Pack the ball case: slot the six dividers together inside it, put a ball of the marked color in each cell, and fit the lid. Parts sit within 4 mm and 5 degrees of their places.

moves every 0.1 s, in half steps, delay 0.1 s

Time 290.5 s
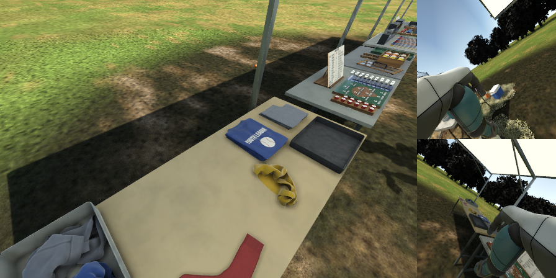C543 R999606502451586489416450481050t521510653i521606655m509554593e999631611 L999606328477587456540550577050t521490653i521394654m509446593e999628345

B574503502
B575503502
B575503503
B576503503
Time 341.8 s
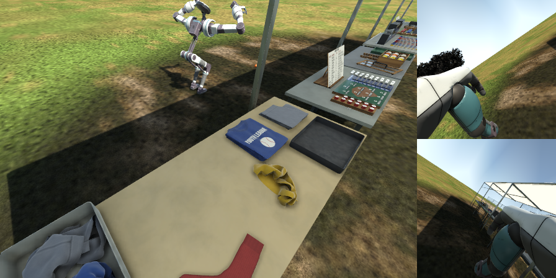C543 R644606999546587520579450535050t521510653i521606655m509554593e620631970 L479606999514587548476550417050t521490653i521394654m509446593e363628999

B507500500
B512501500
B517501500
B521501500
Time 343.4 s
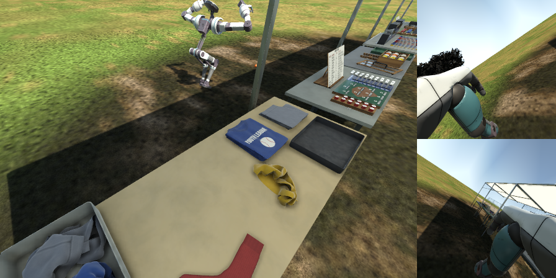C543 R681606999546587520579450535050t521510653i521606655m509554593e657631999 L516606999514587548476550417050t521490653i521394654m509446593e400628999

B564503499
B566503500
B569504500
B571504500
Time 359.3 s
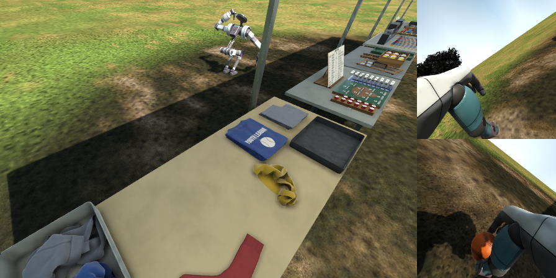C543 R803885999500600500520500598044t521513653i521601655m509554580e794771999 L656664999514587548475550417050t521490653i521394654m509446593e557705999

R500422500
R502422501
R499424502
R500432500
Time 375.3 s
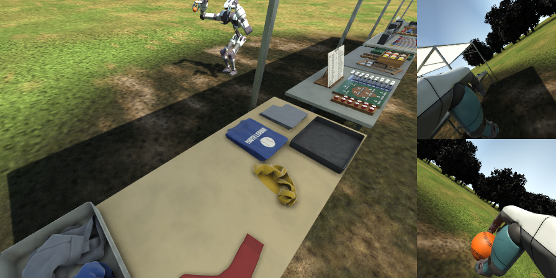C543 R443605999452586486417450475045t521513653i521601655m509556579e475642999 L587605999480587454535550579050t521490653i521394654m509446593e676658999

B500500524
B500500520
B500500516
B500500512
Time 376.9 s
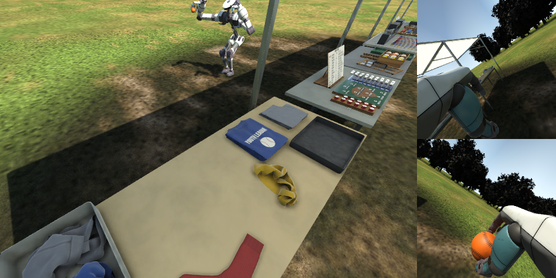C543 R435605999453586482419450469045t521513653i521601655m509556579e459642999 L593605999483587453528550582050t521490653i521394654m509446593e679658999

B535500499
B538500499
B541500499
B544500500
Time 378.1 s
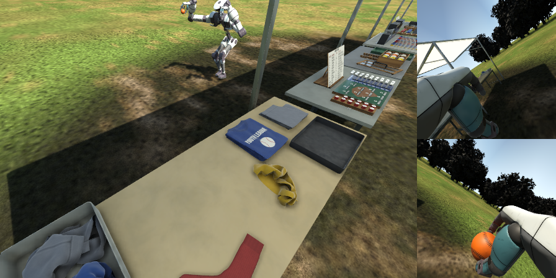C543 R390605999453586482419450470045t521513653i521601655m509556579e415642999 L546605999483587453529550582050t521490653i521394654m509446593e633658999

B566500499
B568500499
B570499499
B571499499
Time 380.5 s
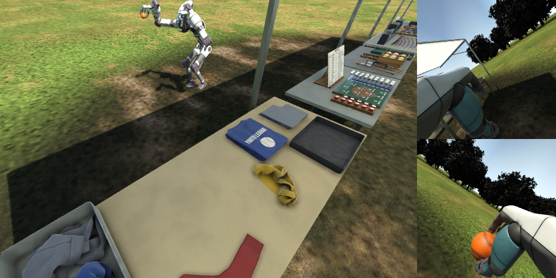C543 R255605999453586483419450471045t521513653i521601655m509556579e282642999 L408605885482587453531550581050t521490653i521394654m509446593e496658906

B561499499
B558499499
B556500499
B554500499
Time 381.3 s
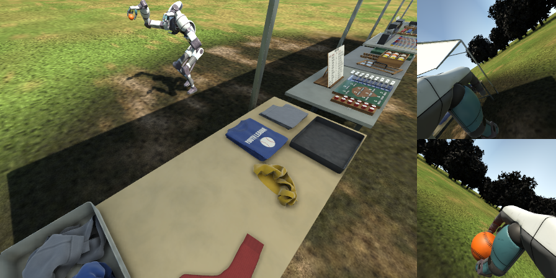C543 R221605999453586483418450471045t521513653i521601655m509556579e248642999 L374605853482587453531550581050t521490653i521394654m509446593e461658873

B538500499
B535500500
B532500500
B529500499
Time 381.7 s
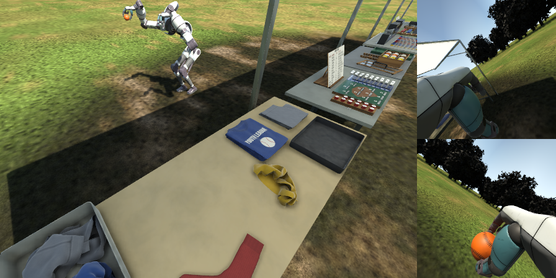C543 R210605999453586484418450471045t521513653i521601655m509556579e237642999 L362605842482587453531550581050t521490653i521394654m509446593e450658862

B526500499
B522500500
B518500500
B515500500
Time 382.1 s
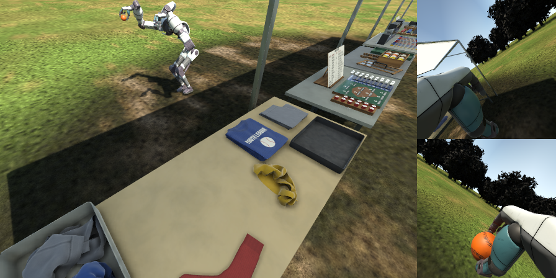C543 R202605993453587484418450472045t521513653i521601655m509556579e230642999 L355605835482587453531550581050t521490653i521394654m509446593e443658855

B511500500
B507500500
B504500500
hold
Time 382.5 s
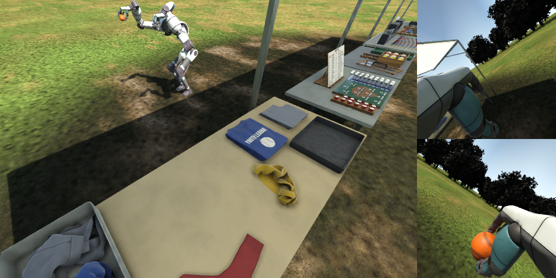C543 R200605990453586484418450472045t521513653i521601655m509556579e227642999 L352605832482587453531550581050t521490653i521394654m509446593e440658852

B504500500
B508500500
B512500500
B516500500
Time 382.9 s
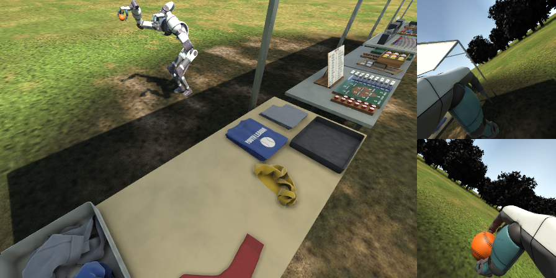C543 R198605989452586483418450472045t521513653i521601655m509556579e225642999 L350605831482587453531550581050t521490653i521394654m509446593e438658850

B520500500
B524500500
B527500500
B531500499
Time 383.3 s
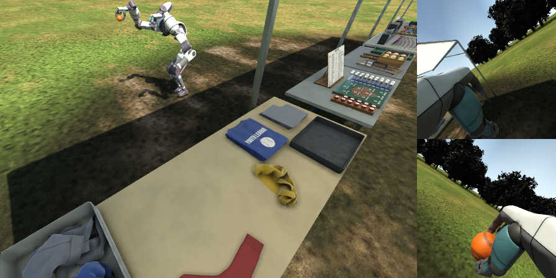C543 R191605982452586483418450472045t521513653i521601655m509556579e218642999 L343605824482587453531550581050t521490653i521394654m509446593e431658844

B535500499
B538500500
B541500500
B544500500
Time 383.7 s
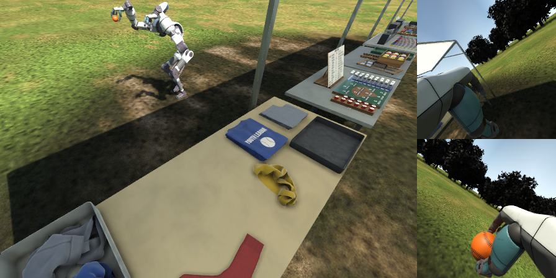C543 R179605971452586484418450472045t521513653i521601655m509556579e207642999 L331605812482587453531550581050t521490653i521394654m509446593e419658832

B548500500
B551500500
B554500500
B556500500
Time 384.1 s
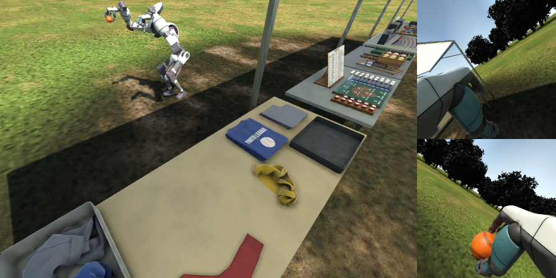C543 R163605955452586484418450472045t521513653i521601655m509556579e191642999 L315605797482587453531550581050t521490653i521394654m509446593e403658817

B559500500
B561500500
B564499500
B566499500
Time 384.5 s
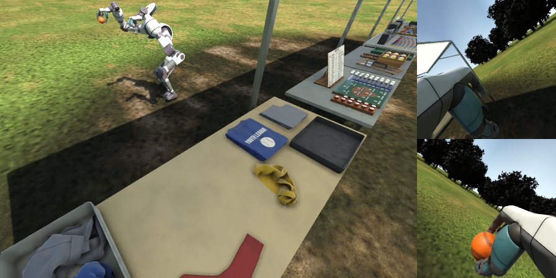C543 R144605937452586484418450472045t521513653i521601655m509556579e171642999 L296605779482587453531550581050t521490653i521394654m509446593e384658799

B567500499
B569500499
B571500500
B572500500
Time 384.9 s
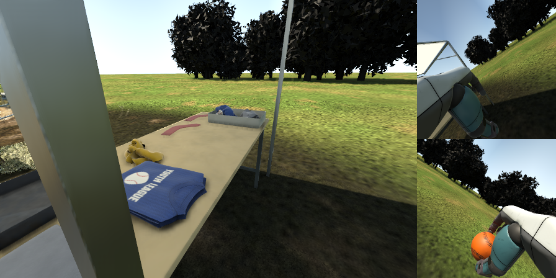C521 R999505139539586532566450556045t521513653i521601655m509556579e999543031 L843506233500587550500550413050t521490653i521394654m509446593e768559183

B573500500
B575500500
B575500500
B575500499
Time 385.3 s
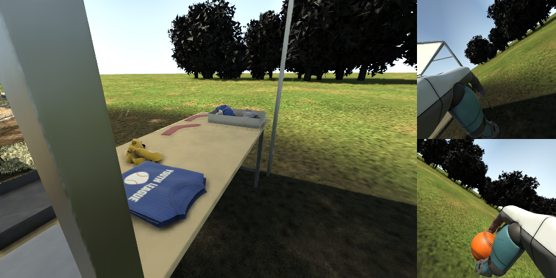C521 R999506169539586532566450556045t521513653i521601655m509556579e999543060 L857506262500587550500550413050t521490653i521394654m509446593e782559213

B576500500
B576500500
B576500500
B576500499
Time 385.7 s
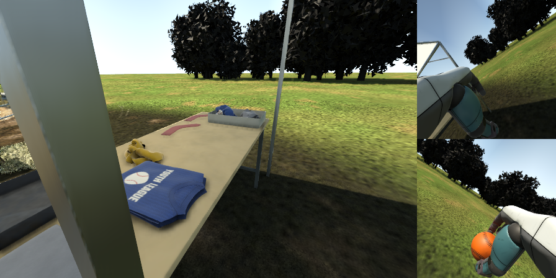C521 R999506199539586532566450556045t521513653i521601655m509556579e999543090 L871506293500587550499550413050t521490653i521394654m509446593e796559243

B576500500
B575500500
B573500500
B572500499
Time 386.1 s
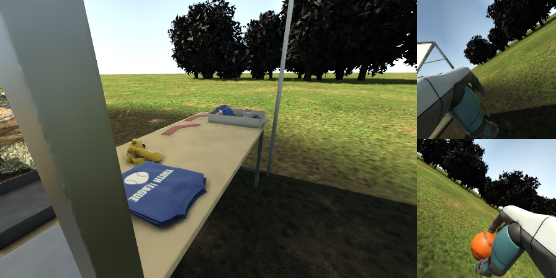C521 R999506228539586532566450556045t521513653i521601655m509556579e999543120 L886506322500587550499550413050t521490653i521394654m509446593e810559272

B571500500
B570500500
B568500500
B566500500
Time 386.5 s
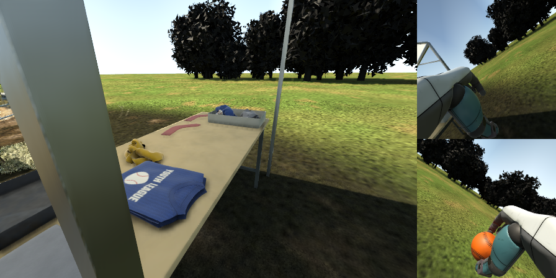C521 R999506256539586532566450555045t521513653i521601655m509556579e999543147 L899506350500587550499550413050t521490653i521394654m509446593e824559300

B564500500
B562500499
B560500499
B557500500
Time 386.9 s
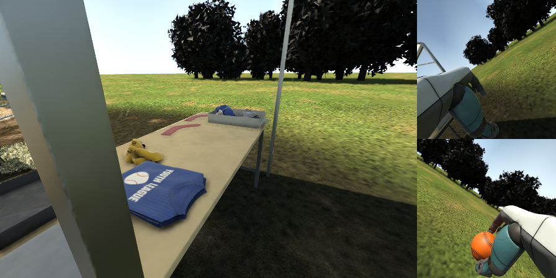C521 R999506280539586532566450555045t521513653i521601655m509556579e999543172 L911506375500587550499550413050t521490653i521394654m509446593e835559325

B554500500
B552500500
B549500500
B545500500
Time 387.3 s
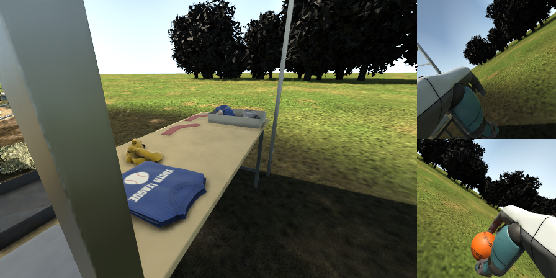C521 R999506301539586532566450555045t521513653i521601655m509556579e999543192 L920506395500587550499550413050t521490653i521394654m509446593e845559346

Rt502516499 B542500500
B539500500
B536500500
B532500500
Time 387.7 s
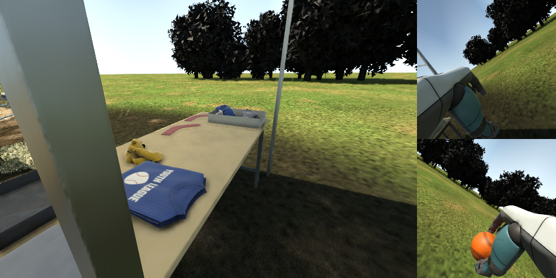C521 R999506317539586532566450555045t521513653i521601655m509556579e999543208 L928506411500587550499550413050t521490653i521394654m509446593e853559361

B528500500
B524500500
B521500500
B517500500
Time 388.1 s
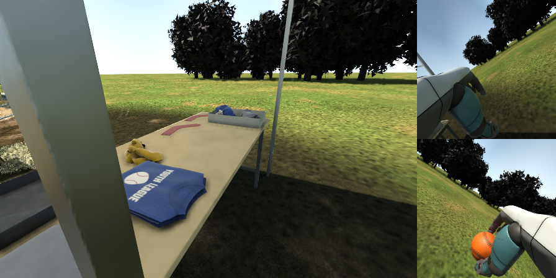C521 R999506327539586532566450555045t521513653i521601655m509556579e999543218 L933506421500587550499550413050t521490653i521394654m509446593e857559371

B513500500
B509500500
B505500500
hold
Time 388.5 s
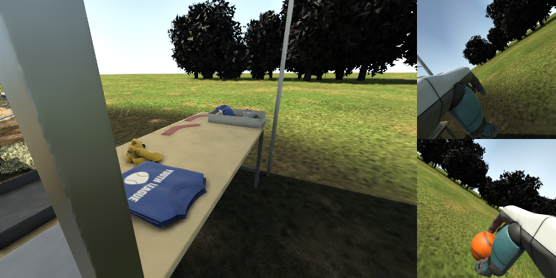C521 R999506331539587532566450555045t521513653i521601655m509556579e999543222 L934506425500587550499550413050t521490653i521394654m509446593e859559375

hold
hold
hold
hold
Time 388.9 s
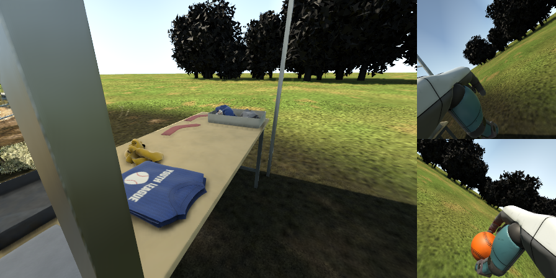C521 R999506330539586532566450555045t521513653i521601655m509556579e999543222 L934506424500587550499550413050t521490653i521394654m509446593e859559375

hold
B503500500
B506500501
B510500502
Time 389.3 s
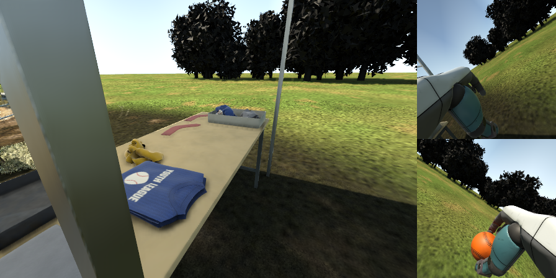C521 R999505331539586532566450555045t521513653i521601655m509556579e999543223 L934505425500586550499550414050t521490653i521394654m509446593e859559376

B514500502
B517500502
Rt500516499 B521499503
B524499504
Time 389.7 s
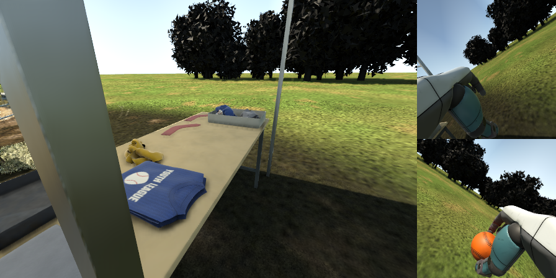C521 R999505339538586533566450556045t521513653i521601655m509556579e999543231 L936506432500587550500550413050t521490653i521394654m509446593e862559382

B528500505
B531500505
B534499505
B537499506
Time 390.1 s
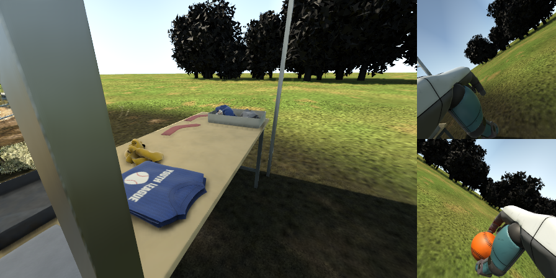C521 R999505353538586533565450557045t521513653i521601655m509556579e999543245 L939506443499587550501550413050t521490653i521394654m509446593e865559392

B541500506
B544500507
B547499507
B549499508
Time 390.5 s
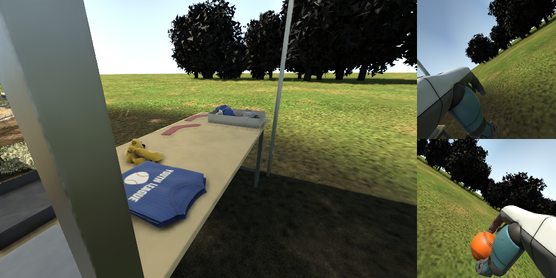C521 R999505374537586534564450558045t521513653i521601655m509556579e999543266 L943506460498587550503550413050t521490653i521394654m509446593e870559407

B552499508
B555500508
B558500509
B560499509
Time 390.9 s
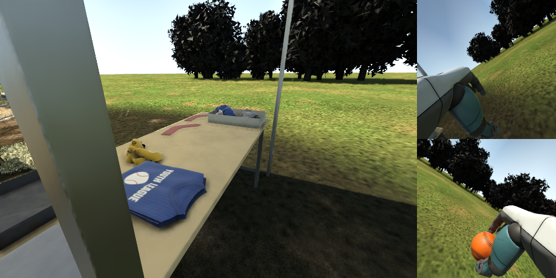C521 R999505400536586535562450560045t521513653i521601655m509556579e999543293 L948506480497587550505550414050t521490653i521394654m509446593e876559426

B562499510
B564499510
B565500510
B567500510
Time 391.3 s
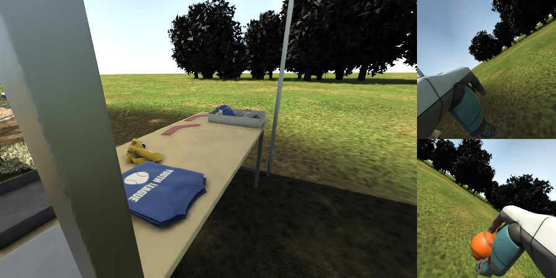C521 R999506430535586536561450562045t521513653i521601655m509556579e999543324 L952506505495587550508550414050t521490653i521394654m509446593e882559448

B569499511
B571499511
B572499511
B573499511
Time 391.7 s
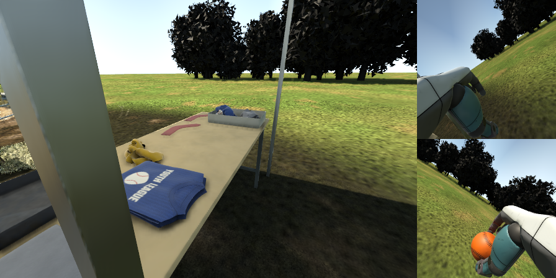C521 R999506464534586537559450564045t521513653i521601655m509556579e999543359 L957506532494587550511550414050t521490653i521394654m509446593e889559473

B574500512
B575500512
B576499512
B576499511
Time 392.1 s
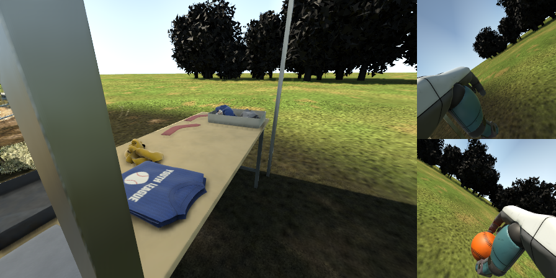C521 R999505501533586538556450566045t521513653i521601655m509556579e999543396 L960506561492587549514550415050t521490653i521394654m509446593e894559499

B576499511
B577500512
B577500512
B576499512
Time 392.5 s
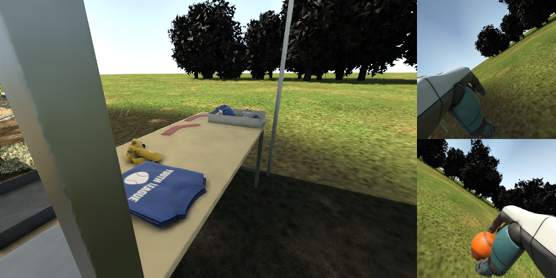C521 R999506538531586539554450568045t521513653i521601655m509556579e999543435 L963506591490587549517550415050t521490653i521394654m509446593e899559527

B575499512
B575499512
B574500511
B573500511
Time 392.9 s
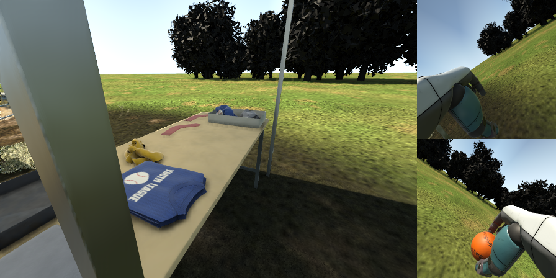C521 R999506575530586540551450569045t521513653i521601655m509556579e999543473 L964506620489587549520550416050t521490653i521394654m509446593e903559554

B572499511
B571499511
B570499511
B568499511
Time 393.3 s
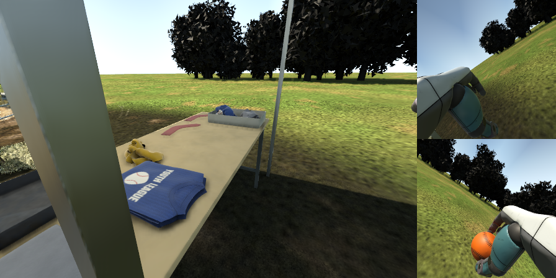C521 R999506610529586541549450571045t521513653i521601655m509556579e999543509 L965506648487587548523550416050t521490653i521394654m509446593e905559580

B566500510
B564500510
B562499509
B560499509
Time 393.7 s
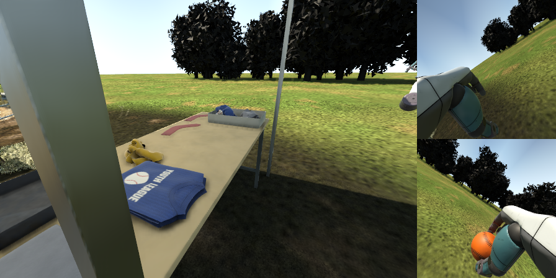C521 R999506642527586542547450573045t521513653i521601655m509556579e999543542 L964506673486587548525550417050t521490653i521394654m509446593e907559603

B557499509
B555500509
B553500508
B550499508
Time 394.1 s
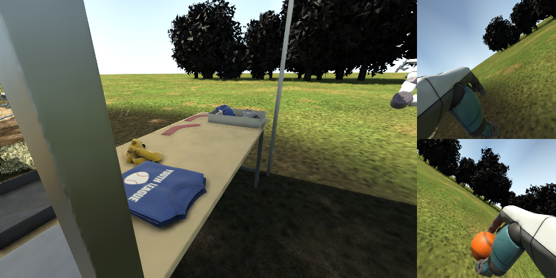C521 R999506670526586543545450574045t521513653i521601655m509556579e999543571 L963506695484587547527550418050t521490653i521394654m509446593e908559624

B547499507
B544499507
B541500506
B537500506
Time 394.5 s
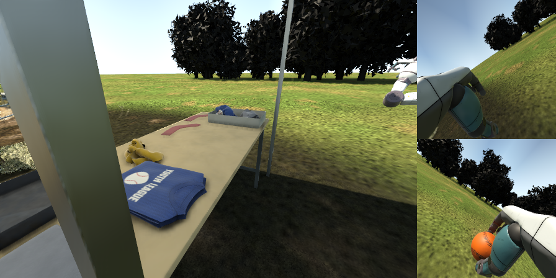C521 R999506692525587543543450575045t521513653i521601655m509556579e999543594 L962506712483587547529550418050t521490653i521394654m509446593e908559640

B534500505
B531499505
B528499504
B525499504
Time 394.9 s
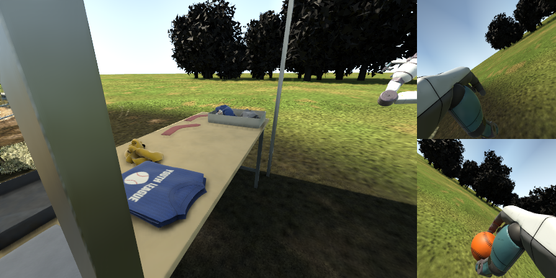C521 R999506707525586544542450575045t521513653i521601655m509556579e999543610 L961506725483587547530550419050t521490653i521394654m509446593e908559651

B521500503
B517500503
B514500502
B510500502
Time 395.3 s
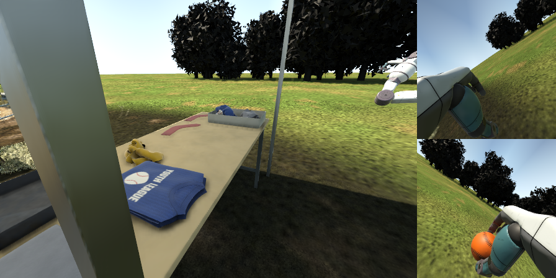C521 R999506716524586544542450576045t521513653i521601655m509556579e999543619 L960506732482587547531550419050t521490653i521394654m509446593e908559658

B507500501
hold
B502500500
B504500501
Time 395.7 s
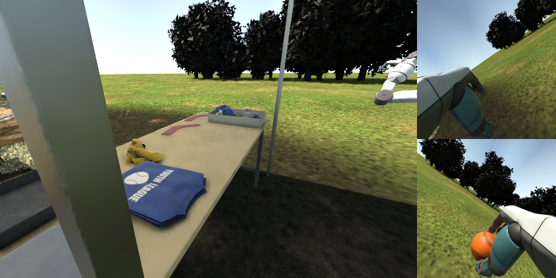C521 R999506718524586544541450576045t521513653i521601655m509556579e999543622 L960506733482587547531550419050t521490653i521394654m509446593e908559660

B508500502
B512500504
B515499505
B519499505
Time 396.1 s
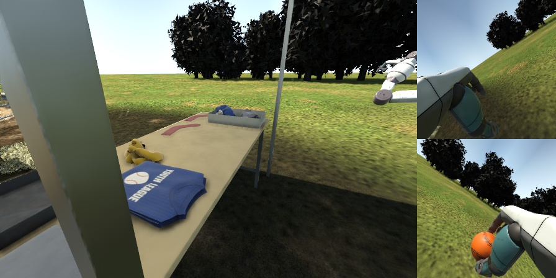C521 R999506724524586544541450576045t521513653i521601655m509556579e999543628 L958506737482587547532550420050t521490653i521394654m509446593e907559663

B523500506
B526500507
B529499508
B532499509
